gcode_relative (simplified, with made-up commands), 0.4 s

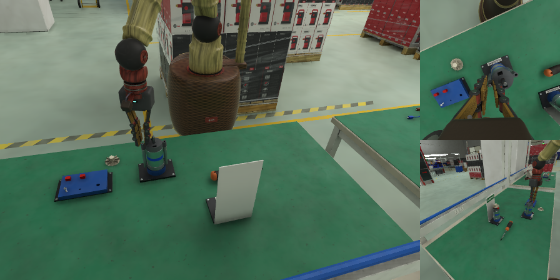R 507 -310 150, 0 0 -100, 28 96 0, 14. Base. Camera 1233 -266 677, -77 20 -60, 22 98 4

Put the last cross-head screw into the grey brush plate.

G91 G1 X0.3 Y-4.5 Z70.8 A0.0 B0.0 C2.8 S13.8
